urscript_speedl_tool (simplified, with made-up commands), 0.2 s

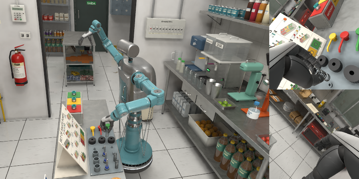R -430 553 2129, 0 100 0, -94 0 -34, 96, tips 15 -12 123, 21 106 124, 4 106 125. L -120 904 1251, 0 100 0, 95 0 -32, 12, tips 15 -32 124, 24 -59 126, 6 -59 125. Base. Camera 1039, 3 42 91, 100 -8 0

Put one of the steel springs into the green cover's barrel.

right: speedl(in_tool([0.000, 0.000, 0.000, 0.00, 0.00, 0.00]), a=5)
right: rq_move(0)
right: set_thumb([0.000, 0.000, 0.000])
right: set_index([0.000, 0.000, 0.000])
right: set_middle([0.000, 0.000, 0.000])
left: speedl(in_tool([0.148, -0.185, -0.030, -0.01, 0.03, -0.27]), a=5)
left: rq_move(255)
left: set_thumb([0.000, 0.000, 0.000])
left: set_index([0.000, 0.005, -0.005])
left: set_middle([0.000, 0.006, -0.005])
set_base([0.000, 0.000, 0.00])
